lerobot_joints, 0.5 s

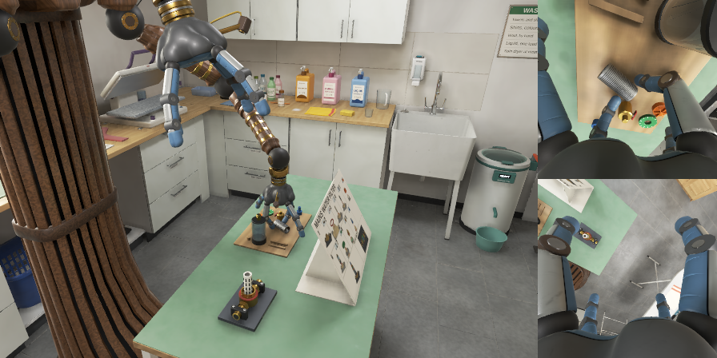R joints 60 108 -86 113 90 -76 155, 713 -290 647, 34 -3 -94, -16 -99 -3, 195, tips 0 -110 179, 109 0 179, 0 109 179, -109 0 179. L joints 55 58 -117 77 59 -61 98, 624 331 32, 0 0 -100, -51 -86 0, 43, tips 0 31 181, 140 0 161, 0 -32 180, -140 0 161. Torso joints 674. Base. Camera 1048 -891 847, -32 84 -43, 94 35 0
{"right_j1.pos": 59.8, "right_j2.pos": 107.6, "right_j3.pos": -86.4, "right_j4.pos": 112.8, "right_j5.pos": 90.1, "right_j6.pos": -76.1, "right_j7.pos": 155.1, "right_grip.pos": 100, "right_thumb_x.pos": 0.0, "right_thumb_y.pos": -109.6, "right_thumb_z.pos": 178.9, "right_index_x.pos": 109.4, "right_index_y.pos": 0.0, "right_index_z.pos": 179.0, "right_middle_x.pos": 0.0, "right_middle_y.pos": 109.4, "right_middle_z.pos": 179.0, "right_ring_x.pos": -109.4, "right_ring_y.pos": 0.0, "right_ring_z.pos": 179.0, "left_j1.pos": 55.0, "left_j2.pos": 57.5, "left_j3.pos": -116.6, "left_j4.pos": 77.4, "left_j5.pos": 59.4, "left_j6.pos": -60.8, "left_j7.pos": 97.9, "left_grip.pos": 22, "left_thumb_x.pos": 0.0, "left_thumb_y.pos": 31.2, "left_thumb_z.pos": 181.1, "left_index_x.pos": 139.9, "left_index_y.pos": -0.1, "left_index_z.pos": 160.6, "left_middle_x.pos": 0.2, "left_middle_y.pos": -31.9, "left_middle_z.pos": 180.2, "left_ring_x.pos": -139.5, "left_ring_y.pos": 0.1, "left_ring_z.pos": 160.8, "t1.pos": 674.1, "forward.pos": 0.0, "left.pos": 0.0, "turn_left.pos": 0.0}

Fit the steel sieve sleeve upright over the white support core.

{"right_j1.pos": 59.8, "right_j2.pos": 107.6, "right_j3.pos": -86.4, "right_j4.pos": 112.8, "right_j5.pos": 90.1, "right_j6.pos": -76.1, "right_j7.pos": 155.1, "right_grip.pos": 100, "right_thumb_x.pos": 0.0, "right_thumb_y.pos": -109.6, "right_thumb_z.pos": 178.9, "right_index_x.pos": 109.4, "right_index_y.pos": 0.0, "right_index_z.pos": 179.0, "right_middle_x.pos": 0.0, "right_middle_y.pos": 109.4, "right_middle_z.pos": 179.0, "right_ring_x.pos": -109.4, "right_ring_y.pos": 0.0, "right_ring_z.pos": 179.0, "left_j1.pos": 54.9, "left_j2.pos": 57.5, "left_j3.pos": -116.6, "left_j4.pos": 77.4, "left_j5.pos": 59.4, "left_j6.pos": -60.8, "left_j7.pos": 97.9, "left_grip.pos": 18, "left_thumb_x.pos": 0.0, "left_thumb_y.pos": 25.2, "left_thumb_z.pos": 181.2, "left_index_x.pos": 139.9, "left_index_y.pos": -0.1, "left_index_z.pos": 160.5, "left_middle_x.pos": 0.2, "left_middle_y.pos": -28.7, "left_middle_z.pos": 180.1, "left_ring_x.pos": -139.5, "left_ring_y.pos": 0.1, "left_ring_z.pos": 160.1, "t1.pos": 674.1, "forward.pos": -0.1, "left.pos": 0.1, "turn_left.pos": 0.0}
